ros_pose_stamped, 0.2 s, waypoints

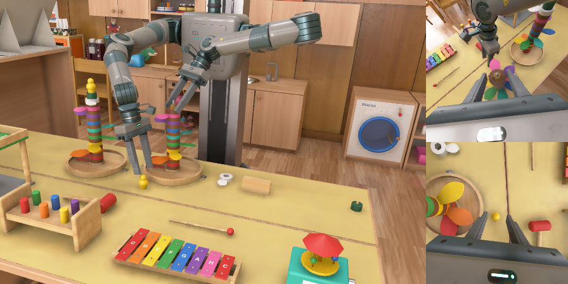R 757 66 83, 3 25 -97, 99 -10 0, 54. L 594 91 263, 54 -31 -79, -50 -87 0, 59. Base. Camera 1710 724 639, -86 -36 -37, -40 91 4
right_pose: {position: {x: 0.7567, y: 0.0656, z: 0.0830}, orientation: {x: -0.735, y: -0.665, z: -0.096, w: 0.086}}
right_gripper: {position: 0.0544}
left_pose: {position: {x: 0.5935, y: 0.0913, z: 0.2632}, orientation: {x: 0.914, y: -0.243, z: 0.315, w: 0.084}}
left_gripper: {position: 0.0586}
base: {forward: 0.0000, left: 0.0000, turn_left: 0.000}

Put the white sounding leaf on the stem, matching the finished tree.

right_pose: {position: {x: 0.7567, y: 0.0654, z: 0.0830}, orientation: {x: -0.735, y: -0.665, z: -0.096, w: 0.086}}
left_pose: {position: {x: 0.5888, y: 0.0942, z: 0.2702}, orientation: {x: 0.913, y: -0.243, z: 0.316, w: 0.083}}
